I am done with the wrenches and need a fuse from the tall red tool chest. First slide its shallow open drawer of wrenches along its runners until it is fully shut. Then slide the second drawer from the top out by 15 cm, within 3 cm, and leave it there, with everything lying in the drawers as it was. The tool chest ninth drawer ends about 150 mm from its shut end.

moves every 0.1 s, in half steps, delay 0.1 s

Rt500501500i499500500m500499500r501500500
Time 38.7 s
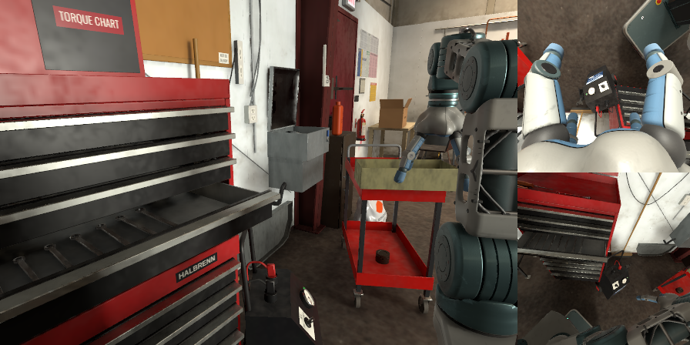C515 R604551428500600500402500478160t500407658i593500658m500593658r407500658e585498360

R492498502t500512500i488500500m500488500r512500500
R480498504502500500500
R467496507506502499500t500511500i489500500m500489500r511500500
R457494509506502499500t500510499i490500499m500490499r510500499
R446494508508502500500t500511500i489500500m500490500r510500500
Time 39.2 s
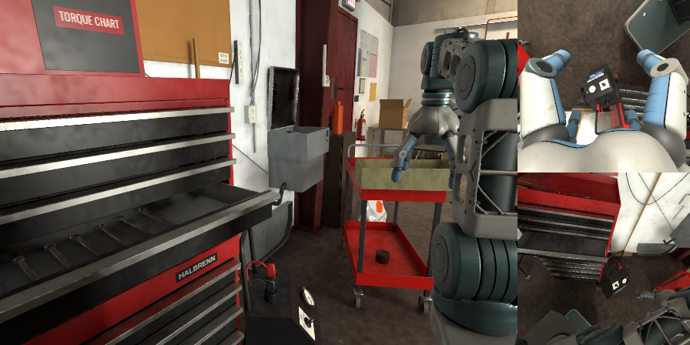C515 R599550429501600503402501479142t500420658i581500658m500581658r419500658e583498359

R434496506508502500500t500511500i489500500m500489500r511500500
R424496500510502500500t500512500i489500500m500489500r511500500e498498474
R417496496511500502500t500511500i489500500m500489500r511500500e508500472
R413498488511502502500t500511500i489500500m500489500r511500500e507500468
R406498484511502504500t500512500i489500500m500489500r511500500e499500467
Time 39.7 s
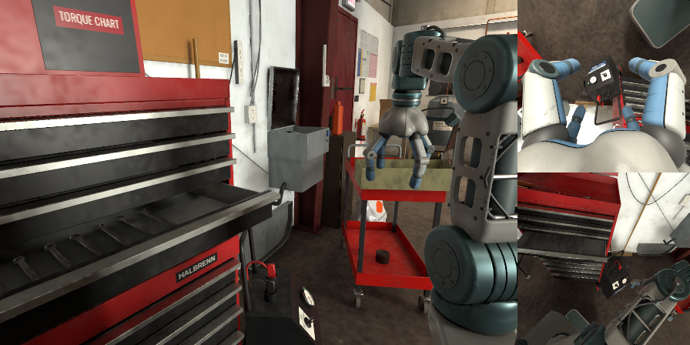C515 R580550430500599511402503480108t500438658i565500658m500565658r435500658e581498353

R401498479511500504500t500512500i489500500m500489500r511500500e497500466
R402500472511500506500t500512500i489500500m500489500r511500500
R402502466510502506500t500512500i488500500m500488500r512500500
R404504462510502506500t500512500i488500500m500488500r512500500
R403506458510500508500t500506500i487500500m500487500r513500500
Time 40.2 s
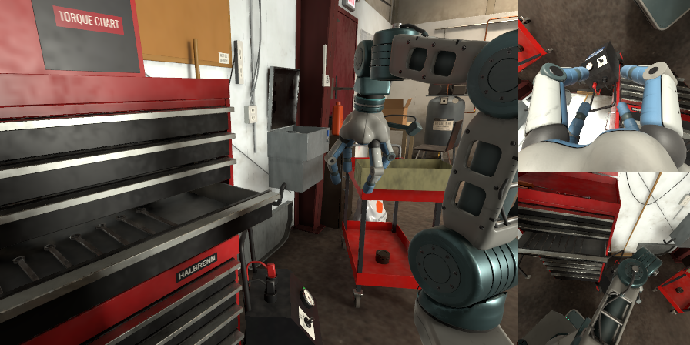C515 R554550423497598521402501482074t500456658i549500658m500549658r451500658e579498344

R403508452510498508500t500505500i494500500m500494500r506500500
R406510447510498510500i494500500m500494500r506500500
R406512445510500510500t500505499i495500499m500495499r505500499
R409512440509498512500t500507498i490500497m500490497r510500497
R411514438509498512500t500499500i499500500m500499500r502500500
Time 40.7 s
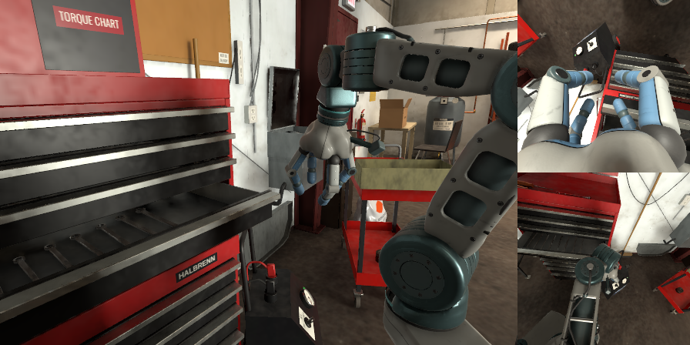C515 R528553410489594531402495482055t500464657i538500658m500538658r462500658e580502338

R416516434509498512500m500501500
R416516433507496515500t500496501
R419516430508496517500
R423518429506496517500i501500500r499500500e501528531
R424520426506494517500
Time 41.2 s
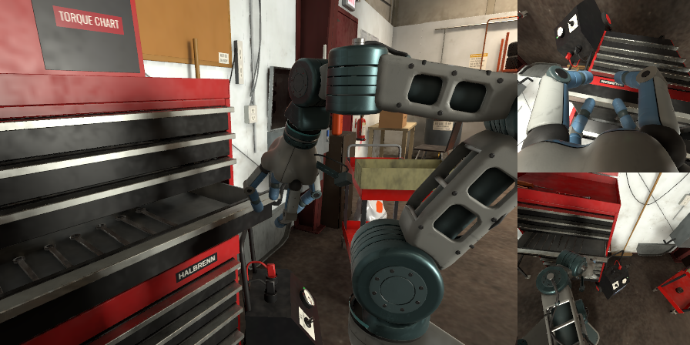C515 R506557392476589539404483479056t500463657i537500658m500537657r463500658e582509340

R429520428504492518500
R431520427504492520500
R435520428502492520500
R442518433502492520500e475534536
R466512456501494512500e472520557
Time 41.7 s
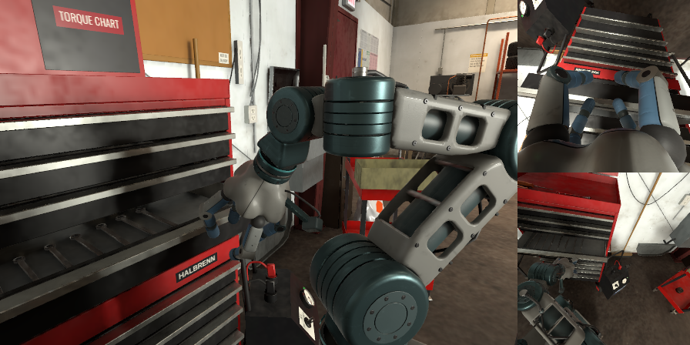C515 R487563373458582540410468472056t500463657i538500658m500537657r463500658e579517348

R488504482e479506546
hold
hold
R500500500500500500500
hold
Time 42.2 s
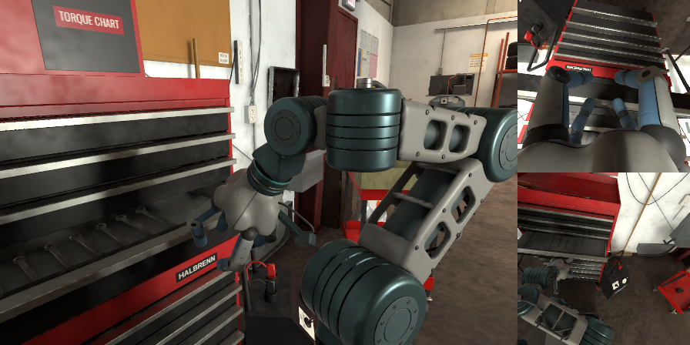C515 R483563369454580539412464470056t500463657i538500658m500537657r463500658e575520356

hold
R495504503498502502500e490486531
R490508508497506505500e481466564
R488512511495508505500e492456547
R486512509495510507500e507464503
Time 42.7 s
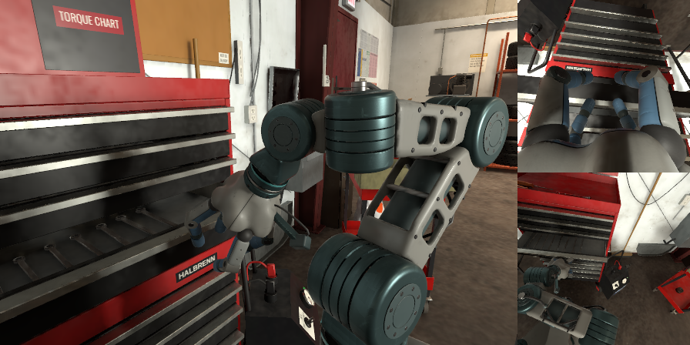C515 R482565370454580539411462473056t500463657i538500658m500537657r463500658e573516362

R480512513493510508500e517466468
R474512520493510508500
R473508526498506509500
R469502525502500510500e495474477
R464502530506498509500e484470483
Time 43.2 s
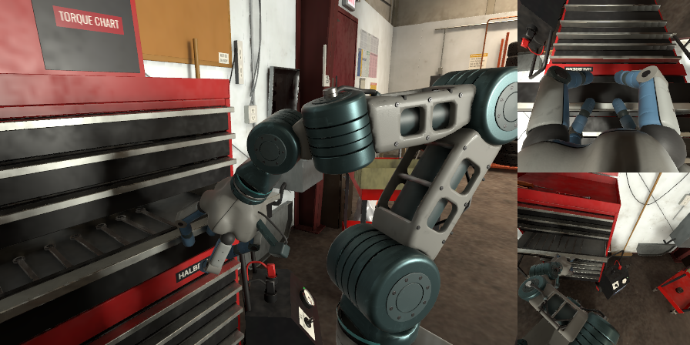C515 R476568375452578541412456482054t500463657i538500658m500536657r464500657e574507356

R459502538506498511500r497500501e476470483
R453502539508500510500m500503501e468474486
R453502539508500510500r496500501e463480488
R452502541508500510500m500504502r495500501
R452502541509500512500
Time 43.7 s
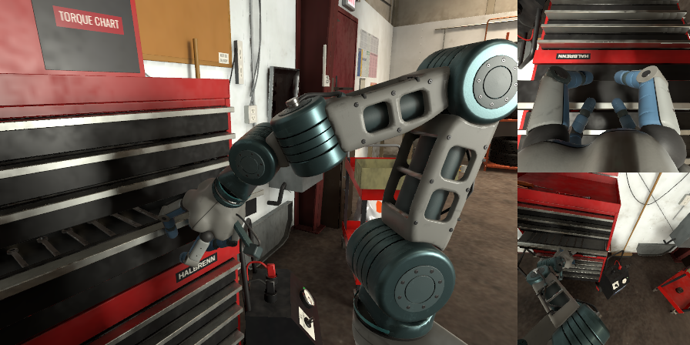C515 R464568384446571546416450478054t500463657i538500658m500535657r465500657e566500352

R453502539509500512500m500505502r495500501
R455502539508500510500r495500501
R459500536508500508500m500505501r495500501
R460500533508500508500
R466500530506498509500m500505501r495500501
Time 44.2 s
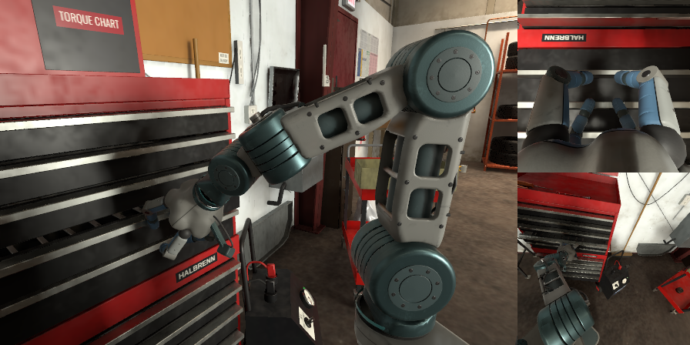C515 R453569394441563550420445475055t500463657i538500658m500536658r463500657e555498350

R473502524506498507500m500505501
R482502518503500505500
R486502511503500503500
R491500506r497500501
R491500506r497500501
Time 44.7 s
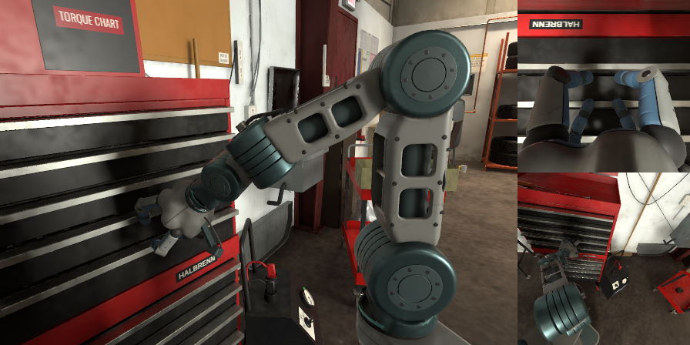C515 R447569399437558552424442472056t500463657i538500658m500538658r462500657e548498351

hold
Rm500504501
R495498505500500500500r497500502
R504492499503498503500
R515482495506496509500r496500502
R526470490511492514500m500503501
R531456491514490517500m500498500r500500499
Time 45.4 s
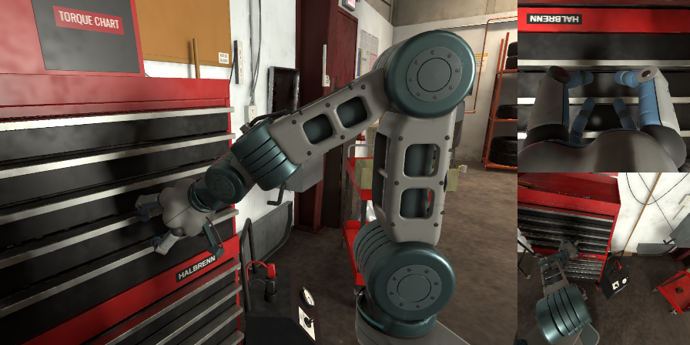C515 R448567399434554553426440469058t500463657i538500658m500540658r461500658e551498351

R530442497514490519500m500497499r502500499e568502512
R526434505515488523500e565500516
R521430512518486525500e560500511
R515428513516486527500r501500500e554500504
R509428514516486527500e543500501
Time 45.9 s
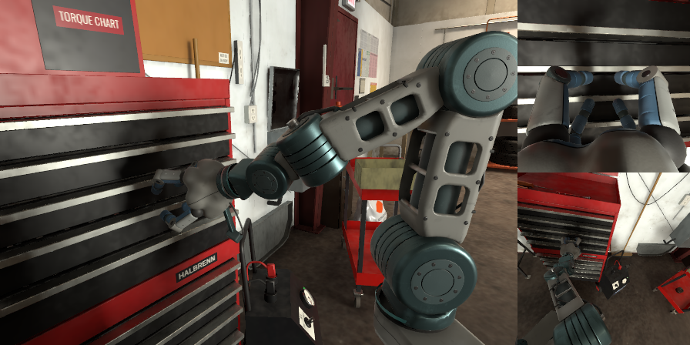C515 R455551399421532552443433453056t500463657i538500658m500538657r461500658e568498353

R508430519514488526500
R505438521513488524500
R498446521511488522500
R496458521508492519500
R494472518507494513500
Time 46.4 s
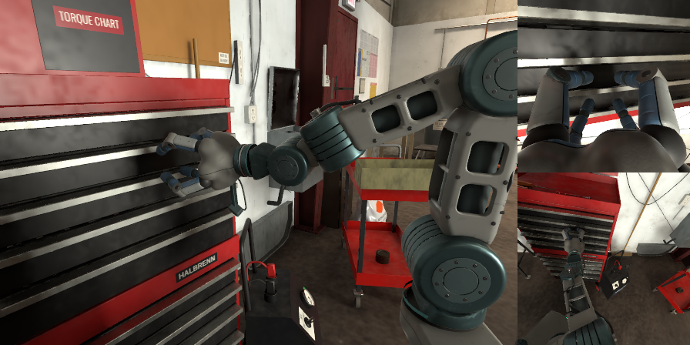C515 R456533403411507545464429439056t500463657i538500658m500538657r462500658e575498352

R494486511
hold
hold
hold
hold
R498500500t500501500i498500500m500499500r502500500
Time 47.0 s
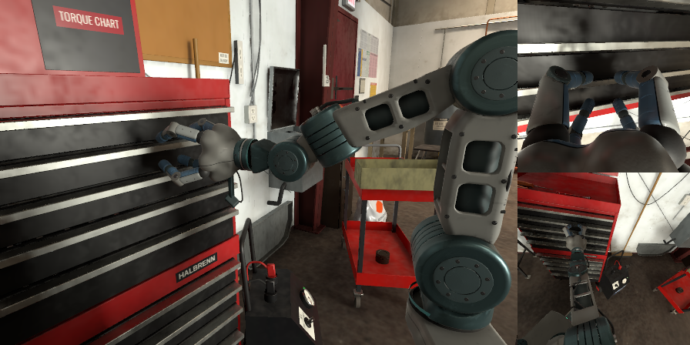C515 R455529406409500542470429436056t500463657i538500658m500538657r462500658e574498353

R490500508t500505500i495500500m500495500r506500500
R479498517i495500500
R472500522t500505500i495500500r506500500
R472500522t500505500i495500500m500495500r506500500
R478500519t500505500i495500500r506500500
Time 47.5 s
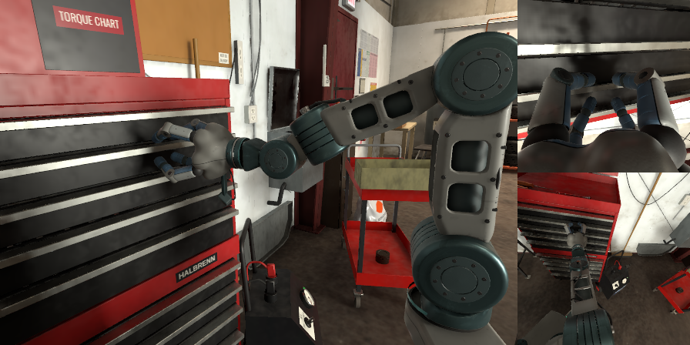C515 R450529409409500542470429436046t500468657i532500658m500533657r468500658e570498355

R485500514t500505500i495500500m500495500r506500500
R490498508t500505500i495500500m500495500r506500500
R493498506t500505500i495500500m500495500r506500500
Rt500505500i495500500m500495500r506500500
Rt500505500i495500500m500495500r506500500
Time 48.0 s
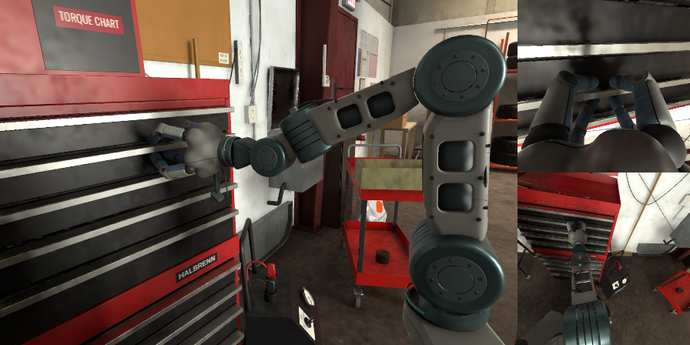C515 R447529412409500542470429436031t500476657i525500658m500526657r477500658e565498357

Rt500505500i495500500m500495500r506500500
Rt500505500i499500500m500495500r501500500
Rt500505500m500495500
Rt500500499m500495500r500500499
R503500497t500505497i490500496m500494497r510500496
R507500494t500515492i475500488m500480489r525500487
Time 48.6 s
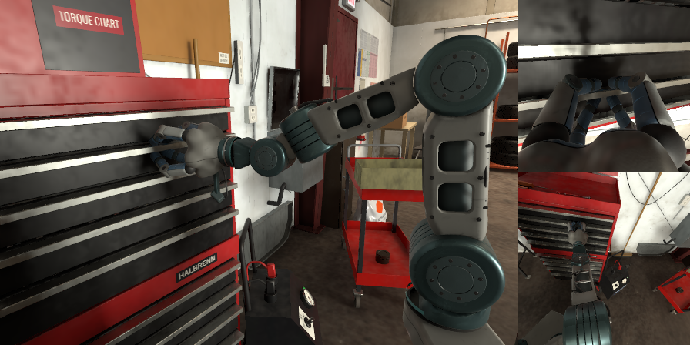C515 R447529412409500542470429436019t500482658i523500658m500520658r479500658e565498357

R518500488t500524486i464500477m500468478r536500476
R528500478t500525484i461500473m500465474r538500472
R538500469t500524485m500466475r537500473
R543500464i463500474r536500474
R549500461m500467477
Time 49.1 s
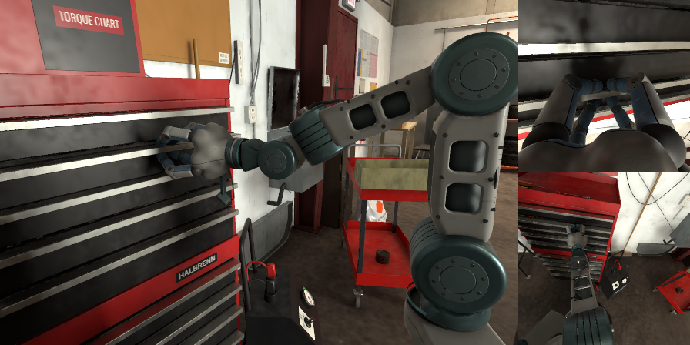C515 R452529408409499542470430435013t500485656i520500657m500517656r484500656e571498354

R554500457
R556500455
R554500455e565504496
R551500460e557498498
R547500463e550498495
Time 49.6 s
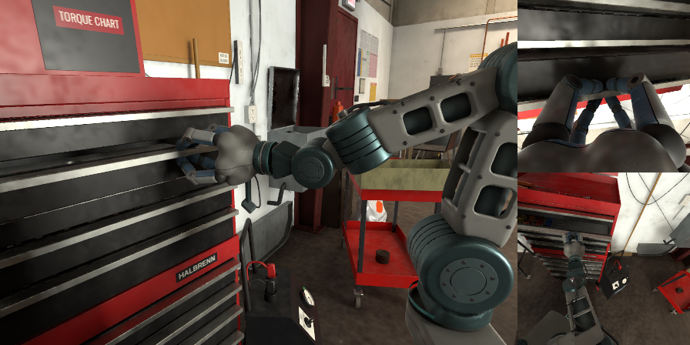C515 R465528397409499542470430435013t500485656i520500657m500517656r484500656e587499351

R540500469e543502493
R530500477e533502493
R519502486e523500491
R512502491t500522486r534500476e514500491
hold
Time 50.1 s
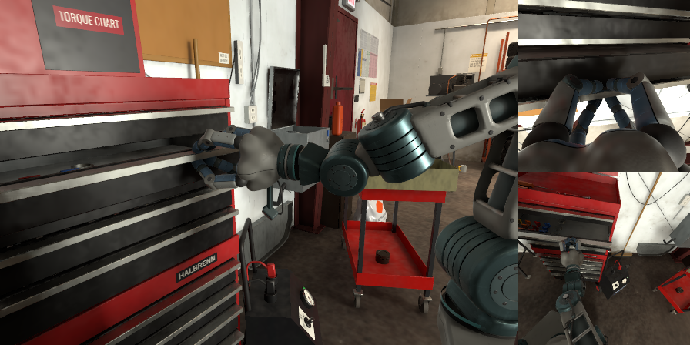C515 R474528389409499542471430435012t500485656i520500657m500516655r484500656e596499349

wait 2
Rt500511494i480500489m500482490r518500490
Rt500499500i501500500m500501500r499500500
Rt500498500i502500500m500502500r498500500
Rt500496500i504500500m500504500r496500500
Rt500489500i509500499m500511500r489500500
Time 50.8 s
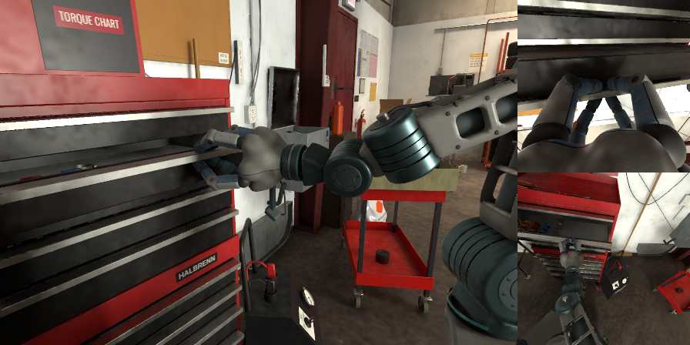C515 R475528389409499543470430435016t500483656i522500658m500518656r482500656e597499349

Rt500478500i519500499m500521501r479500500
Rt500482501i515500500m500523501r478500500
Rt500490501i508500500m500512501r487500501
R500498500t500497501m500502500r497500500
Rt500498501m500497500r502500501
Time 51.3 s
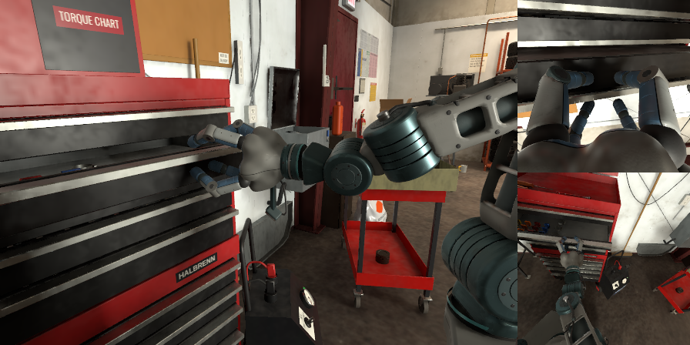C515 R475529389409500542470429436055t500464656i538500657m500539657r462500657e597499349

hold
hold
R501500494500498502500t500498501
R506500482500494502500e510498492
R513500466500492500500e522498481
R520500453500490500500t500501500e532500477
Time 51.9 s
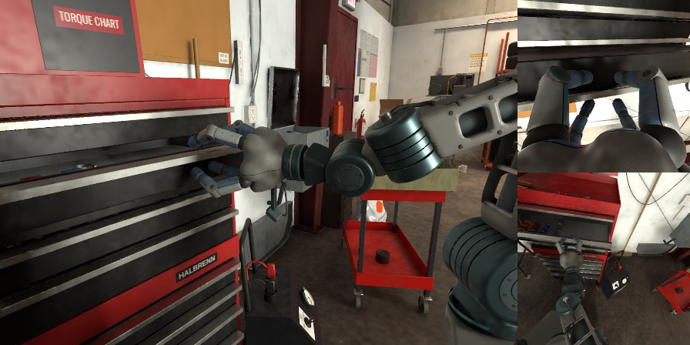C515 R475529387409500541472429436057t500462658i538500657m500537657r462500658e598499348

R522500444500486500500e540502479
R524500441500484500500e543502474
R526500441500484500500e542502468
R528500441500486500500e539502465
R523500448500486500500e533502466
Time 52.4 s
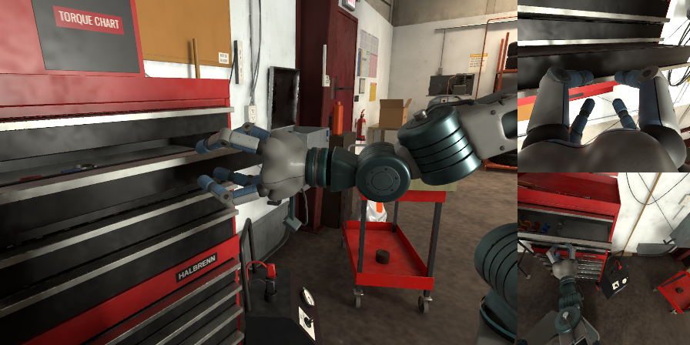C515 R481529373405500530479429433056t500462658i538500657m500537657r462500658e608499341

R517500457500488500500e526502470
R512500473500492500500e516500480
R505500487
hold
hold
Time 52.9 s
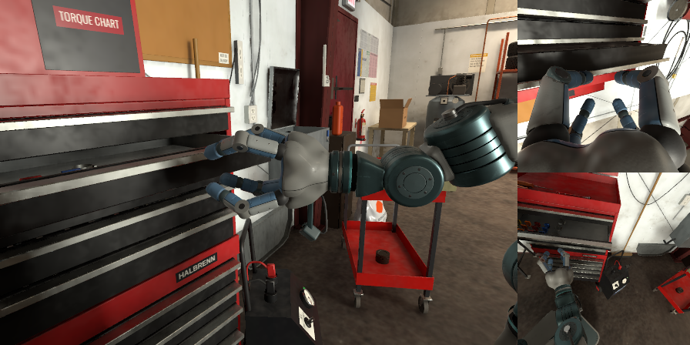C515 R486529363403499523484429431056t500462658i538500657m500537657r462500658e613499334

hold
hold
hold
hold
hold
